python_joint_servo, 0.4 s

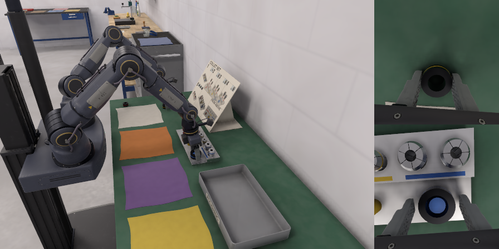R joints -11 50 -17 89 -12 33 9, 566 -201 888, 17 0 -99, 0 -100 0, 64. L joints 23 46 11 86 -39 42 16, 549 336 876, 13 1 -99, 9 -100 0, 41. Torso joints 562. Base. Camera 262 -1088 1596, 25 82 -51, 96 -29 0
right.servo_j([-0.196, 0.867, -0.303, 1.548, -0.211, 0.583, 0.156])
right.gripper.move(0.064)
left.servo_j([0.398, 0.800, 0.187, 1.500, -0.688, 0.730, 0.274])
left.gripper.move(0.041)
torso.move(0.562)
base.move(0.000, 0.000, 0.000)

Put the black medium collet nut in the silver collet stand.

right.servo_j([-0.209, 0.832, -0.305, 1.554, -0.212, 0.613, 0.156])
left.servo_j([0.390, 0.758, 0.200, 1.504, -0.667, 0.771, 0.263])
left.gripper.move(0.031)
